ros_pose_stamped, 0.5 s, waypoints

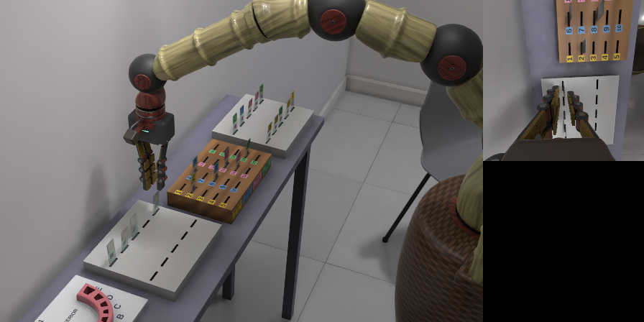R 694 359 124, 0 -1 -100, -95 -30 0, 16. Base. Camera -285 1226 1083, 53 -63 -57, -76 -65 3
pose: {position: {x: 0.6938, y: 0.3585, z: 0.1243}, orientation: {x: 0.808, y: -0.590, z: 0.002, w: 0.005}}
gripper: {position: 0.0160}
base: {forward: 0.0000, left: 0.0000, turn_left: 0.000}

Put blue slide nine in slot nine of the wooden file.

pose: {position: {x: 0.6948, y: 0.3606, z: 0.0952}, orientation: {x: 0.808, y: -0.589, z: 0.002, w: 0.003}}
